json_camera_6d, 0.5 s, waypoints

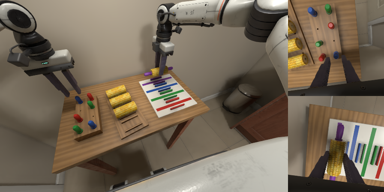R 87 -148 579, 0 66 75, 37 70 -61, 42. L -310 -17 431, 0 66 75, -93 28 -24, 34. Base. Head -16 49. Camera 421, 0 -66 -75
{"right": {"position": [0.087, -0.148, 0.579], "rotation": [0.929, -0.278, 0.244, 0.370, 0.700, -0.611], "gripper": 0.042}, "left": {"position": [-0.310, -0.017, 0.431], "rotation": [0.365, 0.699, -0.615, -0.931, 0.278, -0.237], "gripper": 0.034}, "base": [0.000, 0.000, 0.000], "head": [-0.272, 0.848]}

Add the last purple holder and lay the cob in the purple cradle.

{"right": {"position": [0.087, -0.123, 0.608], "rotation": [0.929, -0.277, 0.245, 0.370, 0.700, -0.611], "gripper": 0.040}, "left": {"position": [-0.310, -0.017, 0.431], "rotation": [0.365, 0.699, -0.615, -0.931, 0.278, -0.237], "gripper": 0.034}, "base": [0.000, 0.000, 0.000], "head": [-0.271, 0.848]}
